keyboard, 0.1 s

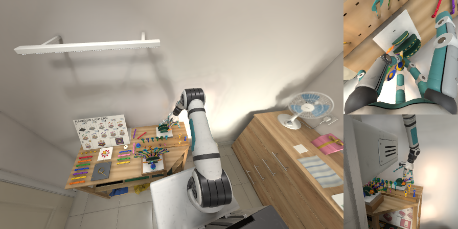R -22 899 695, -38 92 -2, -14 -4 99, 2, tips 0 -8 146, 100 -32 139, 7 7 147, -6 7 147, -102 -33 138. Base. Camera 1038, 0 74 67, 100 0 0

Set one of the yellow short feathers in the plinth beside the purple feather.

> a3 f2 w3 x2 thumb 0 -2 1 middle 1 1 1
